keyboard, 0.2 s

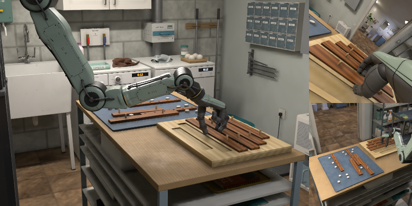R 233 520 1494, 9 100 0, 91 -9 40, 42, tips 19 25 149, 31 86 150, 8 86 150, -13 51 67. Base. Camera 568, 0 27 96, 100 0 0

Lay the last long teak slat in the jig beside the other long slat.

> r10 w1 z2
